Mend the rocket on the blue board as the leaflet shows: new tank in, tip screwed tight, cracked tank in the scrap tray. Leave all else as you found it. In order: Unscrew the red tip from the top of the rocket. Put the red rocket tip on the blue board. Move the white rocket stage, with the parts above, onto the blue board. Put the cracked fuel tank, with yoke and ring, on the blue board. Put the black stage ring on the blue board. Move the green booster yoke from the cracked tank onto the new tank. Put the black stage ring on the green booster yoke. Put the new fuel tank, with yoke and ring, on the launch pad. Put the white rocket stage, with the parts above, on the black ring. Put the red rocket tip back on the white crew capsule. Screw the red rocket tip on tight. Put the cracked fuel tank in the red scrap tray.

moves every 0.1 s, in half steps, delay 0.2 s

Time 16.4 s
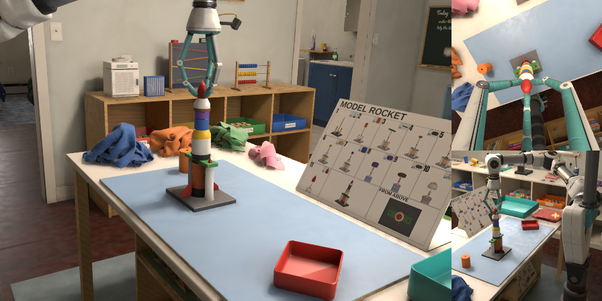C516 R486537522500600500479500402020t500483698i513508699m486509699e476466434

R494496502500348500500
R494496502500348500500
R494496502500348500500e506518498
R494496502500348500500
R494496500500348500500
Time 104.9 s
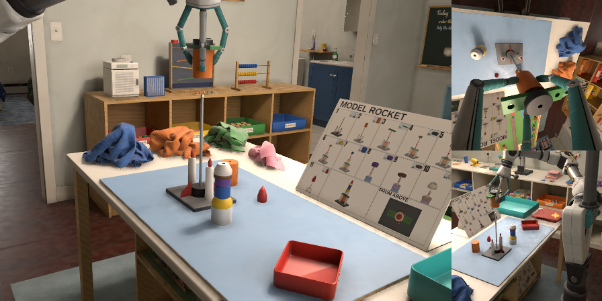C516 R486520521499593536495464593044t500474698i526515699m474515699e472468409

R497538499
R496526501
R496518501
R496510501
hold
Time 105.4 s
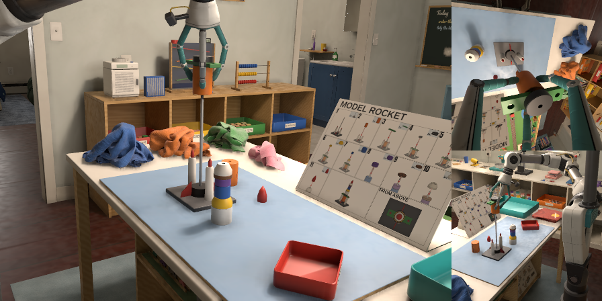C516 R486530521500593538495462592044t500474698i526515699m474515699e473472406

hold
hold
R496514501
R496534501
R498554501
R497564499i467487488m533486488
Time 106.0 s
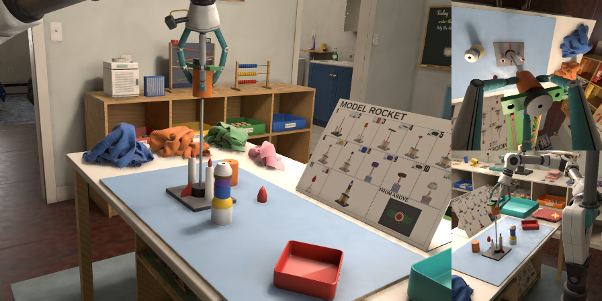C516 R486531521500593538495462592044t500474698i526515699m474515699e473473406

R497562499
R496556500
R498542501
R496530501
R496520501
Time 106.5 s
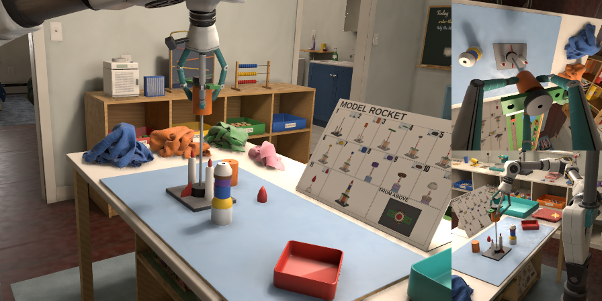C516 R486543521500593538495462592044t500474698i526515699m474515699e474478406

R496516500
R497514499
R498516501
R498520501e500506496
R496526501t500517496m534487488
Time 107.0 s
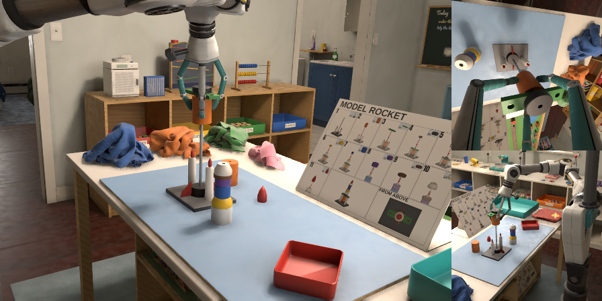C516 R486549521500593538495462592044t500474698i526515699m474515699e474480406

R496540501
R496554501
R498566501
R497572499
R496572501
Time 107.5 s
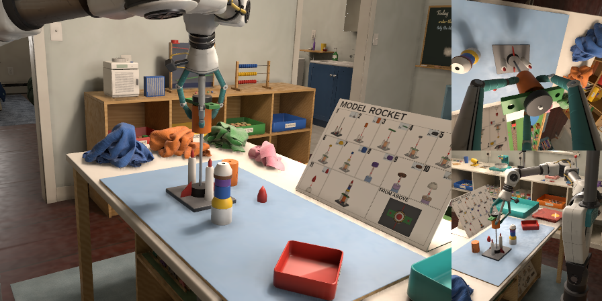C516 R486555521500593538495462592044t500475698i526515699m474516699e475481406

R496574501i467488489
R496574501e505528502
R498574501e505524509
R497574499
R498570501
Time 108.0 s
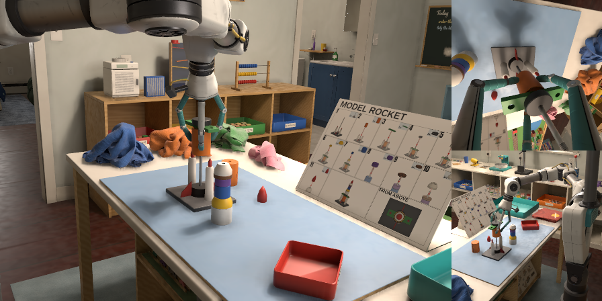C516 R486570521500593538495462592044t500475698i526515699m474516699e476487407

R498562501
R496552501
R496540501
R496534501
R496530501
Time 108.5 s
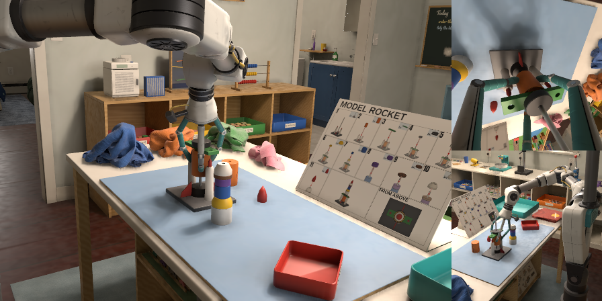C516 R486584521500593538495462593044t500475698i526515699m474516699e477492409

R496528501
R498520501
Rt500516496i466488488m533486488
hold
hold
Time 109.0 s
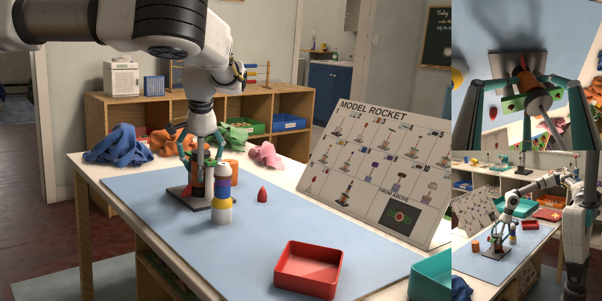C516 R486591521500593538495462592044t500475698i526515699m474516699e478494410

hold
Rt500512497i474491492m526489492
Rt500504499i491497498m509496498
Rt500499500i501500500m499500500
Rt500499500i501501500m499501500
Rt500498500i501501500m499501500
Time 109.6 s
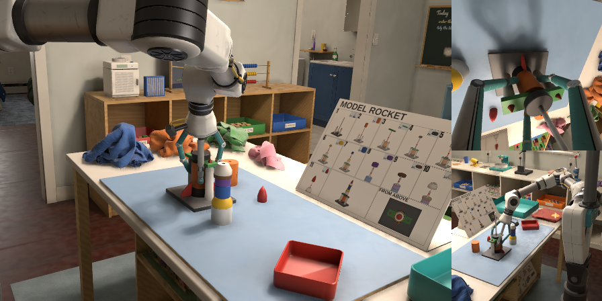C516 R486592521500593538495462592045t500474698i526516699m474516699e478495410

Rt500498500i501501500m499501500
Rt500493500i504503500m495503500
Rt500487501i509505500m491505500
R496498500t500483501i513507500m487507500
Rt500485501i512507500m488506500
Ri507504500
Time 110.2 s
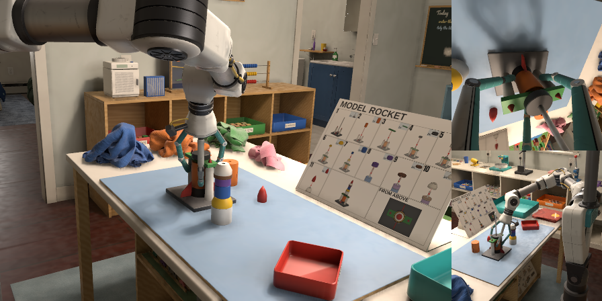C516 R486591521500593538495462592067t500461699i535520699m465521699e478495410

Rt500496500
hold
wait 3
R498470494
R498442490
R498412484
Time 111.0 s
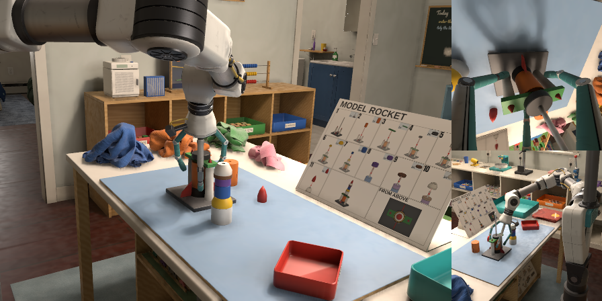C516 R486592521500593538495462592089t500449699i544526699m456525699e478495410

R497396480t500501500m501500500
R498390477499492496500e487460464
R501396474495478491500t500503500i498498500m503499500
R507416467491454482500t500504500i494497500m505497500
R515440460486430475500t500511499i485492499m514492499
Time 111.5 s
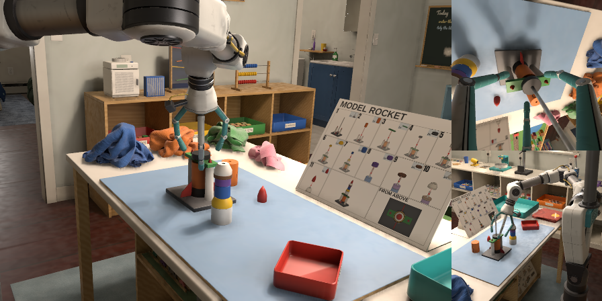C516 R486574517500593538492462592088t500450699i544525699m456526699e476490404

R520462456483414472500t500503500i498499500m502498500
R522474455482406470500t500508499i492495499m509495499
R520480456482404470500t500498501i504502501m496502501
R520482458483402472500t500501501i501500501m499500501e497492499
R520484458482400475500e499490503
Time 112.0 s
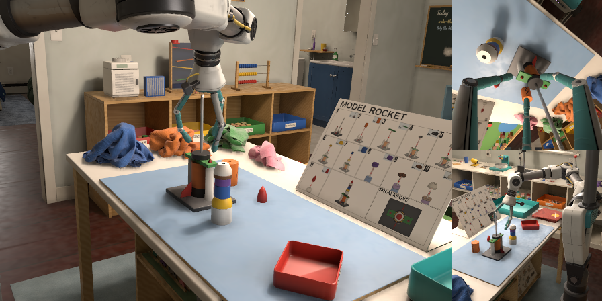C516 R490565509500596529443476579065t500460699i533519698m467519699e474486401

R521484460481398477500t500503500i498499500m502499500
R519486461481398479500t500506499i492495499m508495499
R521484460482398481500t500502500i498499500m502499500
R520486458482398486500t500505499i495497499m505497499
R522488455482398487500t500500501i501501500m498501500e499498498
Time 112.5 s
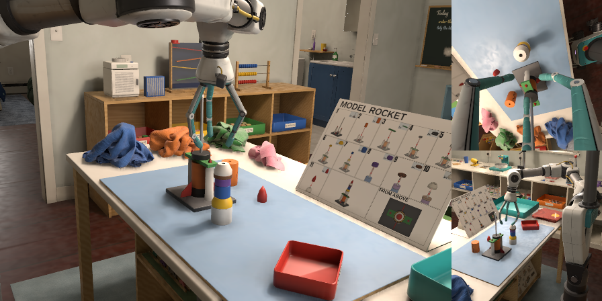C516 R495562500500599517403495525060t500463699i531518699m469518699e474484401

R523498453481398490500m499501500e499498498
R521506454482400492500e499500498
R517524461485414495500e501504504
R512534474488434496500t500500499e503512503
R507528485493458498500
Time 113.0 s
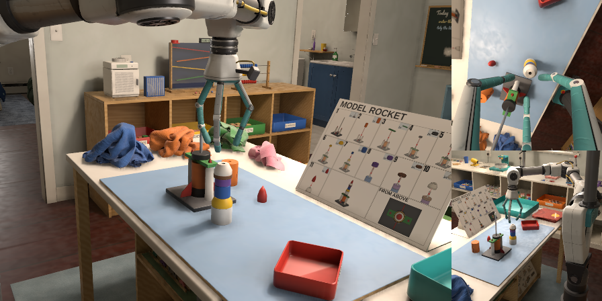C516 R499562490500600505410502457061t500463700i532518699m468519699e474483401

R502516493
hold
hold
hold
hold
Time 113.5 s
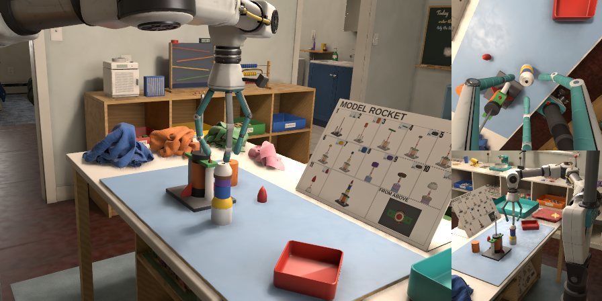C516 R501566487500600500422500437061t500463699i532518699m468519699e474485402

hold
R496516501
R496538501
R498560501
R498574501
R498582501
R496584500
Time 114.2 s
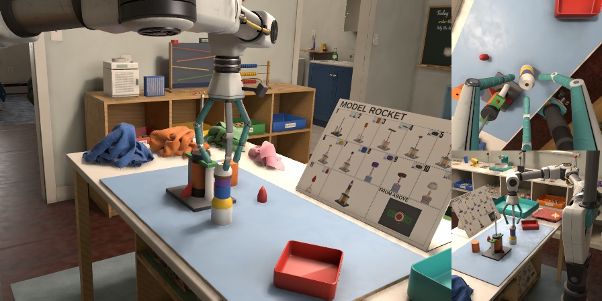C516 R501573487500600500422500437061t500463699i532518699m468519699e474487402

R497584499e507526512
R496584500e506530511
R496584501499500498500e507530512
R496580501e507534512
R498566501e506524515
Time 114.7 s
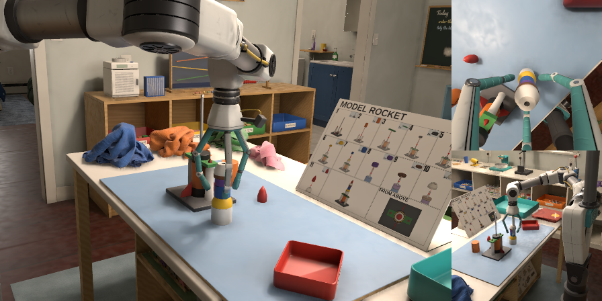C516 R501590487500600500422500437061t500463699i532518699m468519699e476492404

R497548499e503520507
R497528499
R496514500500500500500
R498504501
Rt500502500i498499500m502499500
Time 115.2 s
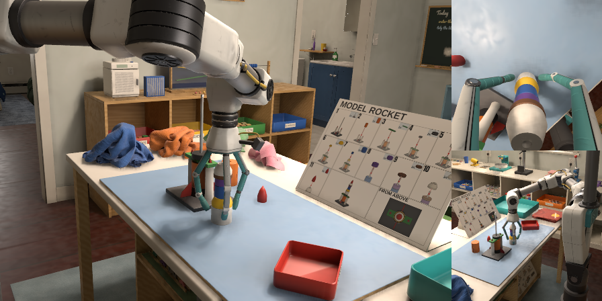C516 R501601486500600500422500437061t500463699i532518699m468519699e477497407

Rt500508500i493496500m507496500
Rt500501500i498499500m502499500
Rt500506499i492496499m508495499
Rt500503500i498499500m503498500
Ri497498501m504498501
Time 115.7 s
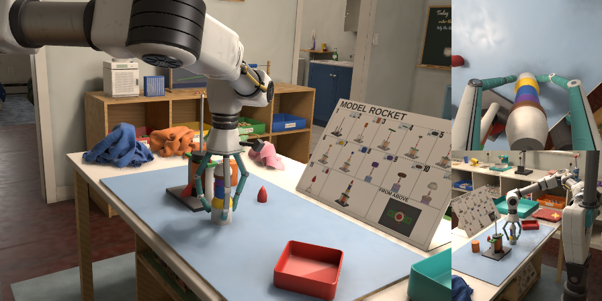C516 R501602487500600500422500437052t500467699i528516699m472516699e477497407

Rt500501500i498499500m503499499
Rt500506498i490494497m510494497
Rt500511497i484491495m516491495
Rt500513497i483490495m518490495
Ri484491495
hold
Rm517490495
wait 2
R498476501500496500500
R498452501500492500500
R496416501500482500500
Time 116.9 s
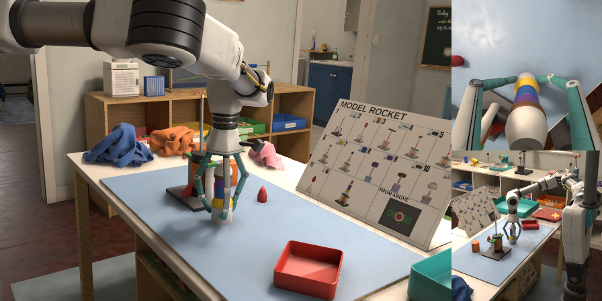C516 R501602487500600500422500437044t500471698i524514699m475514699e477497407

R496388501500472500500
R496368501500462500500
R496358501500456500500
R496358500500452500500
R496360500500450500500
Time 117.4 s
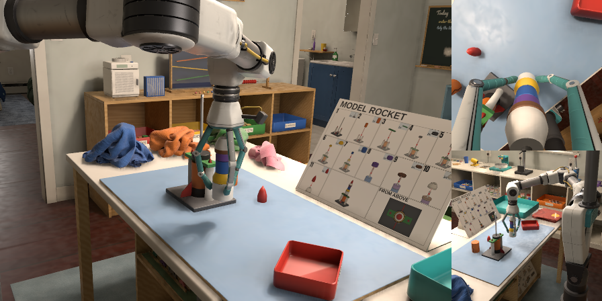C516 R501584487500600500434500425044t500471698i524514699m475514699e476492404

R498364501498448501500e491454493
R496368501498448501500e491450499
R495370504498450501500
R493372509500450500500
R489374521500450500500t500511498i483492495
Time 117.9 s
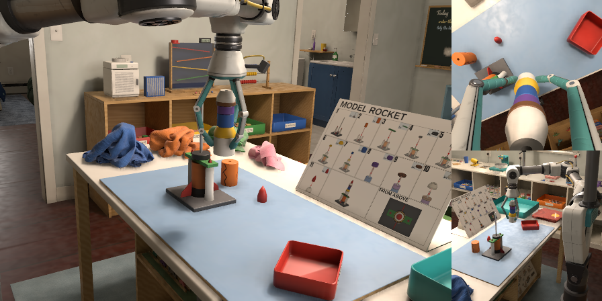C516 R501557487500600500463500407044t500471698i524514699m475514699e474483402

R482378537499448498500
R471390560497450499500
R462406581497450499500e508456572
R453428601498450501500e510460588
R448448618500452500500e508462600
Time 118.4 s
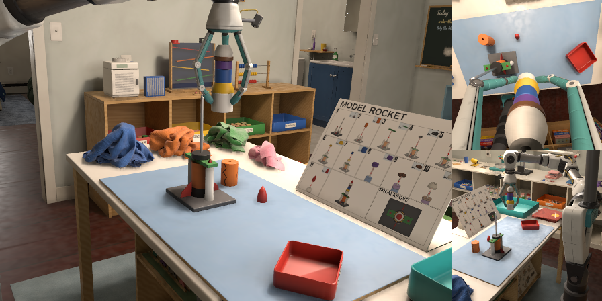C516 R498534493501600500497500400044t500471699i524514699m475514699e474474407

R444466624500456500500
R446480619500464500500
R455492596500476500500
R468502568
R481504539
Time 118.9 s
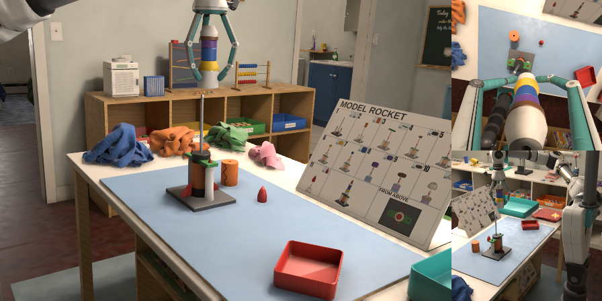C516 R489526516500600499527499404044t500471699i524514699m475514699e475467427

hold
R494500507502500499500
hold
R496498500
hold
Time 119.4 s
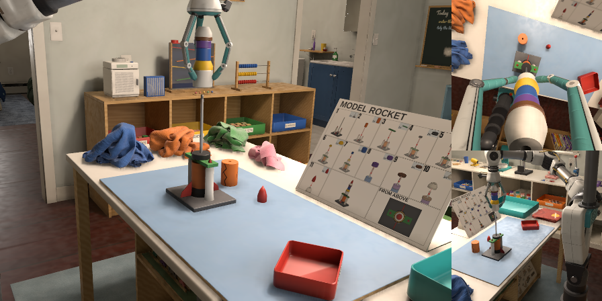C516 R486527522500600500531499405044t500471699i524514699m475514699e476466435

hold
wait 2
R498510501501500502500
R498522501
R497528499
R497524499
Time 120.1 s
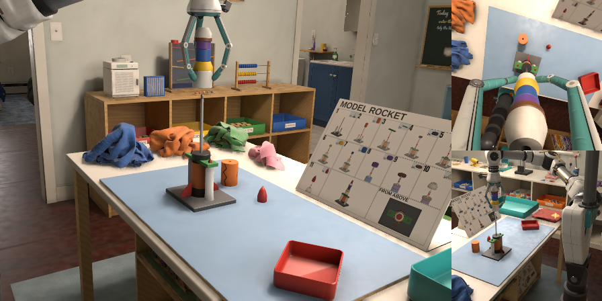C516 R486528522500600500531500405044t500471699i524514699m475514699e476467435

R496518500
R494514502
hold
R496502501
hold
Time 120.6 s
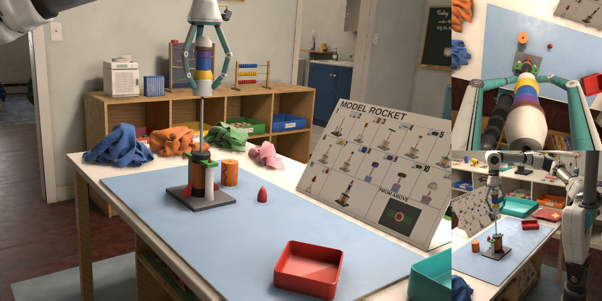C516 R486533522499600500530500405044t500471699i524514699m475514699e477469434

hold
R496514500
R496534501
R497554499
R498564501e508526493
R497570499
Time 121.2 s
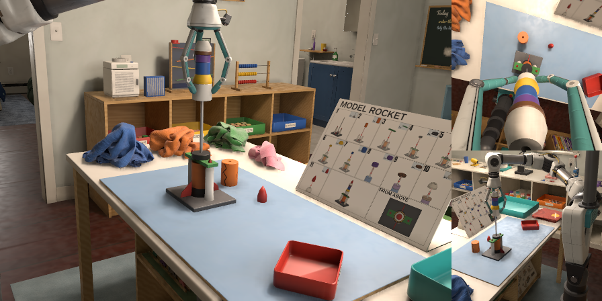C516 R486536522500600500530500405044t500471699i524514699m475514699e477471434

R496572501
R496576500
R496576501
R496574501
R497572499
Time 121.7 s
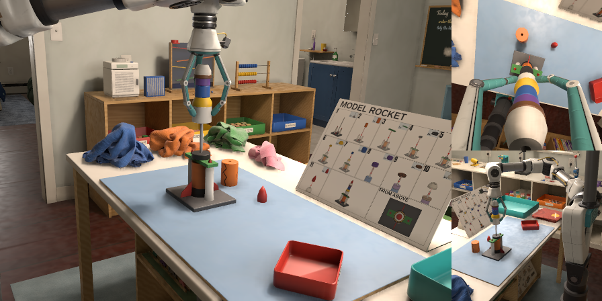C516 R486551522499600500531500405044t500471699i524514699m475514699e479476434

R497572499
R497568499
R496558501
R496542501
R496524501
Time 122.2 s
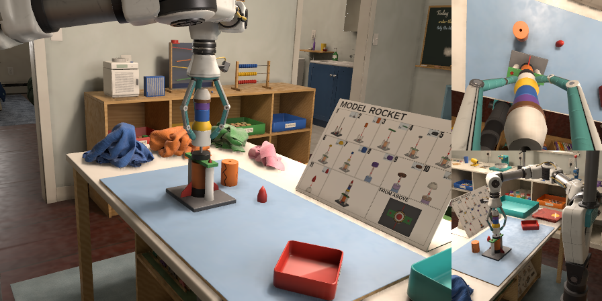C516 R486566522499600500530500405044t500471699i524514699m475514699e480483434

hold
Ri484491495
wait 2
Rt500506499i492495498m509495498
Rt500501500i500500501m500500501
Rt500499500i501501500m499500500
R497500499t500498500i501501500m499501500
Rt500498500i501501499m499501499
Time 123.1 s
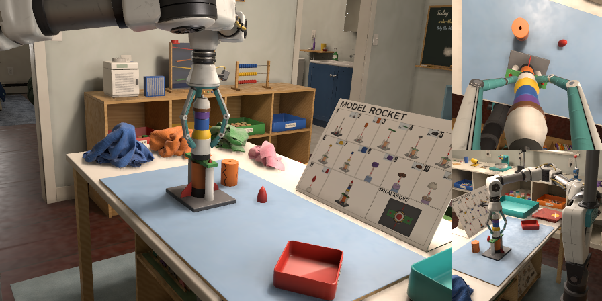C516 R486570522500600500530500405046t500470699i525515699m474515700e480486434

Rt500497500i502501500m498501500
R496498501t500495500i505503500m495503500
Ri505502500e500498500
Ri504502500
hold
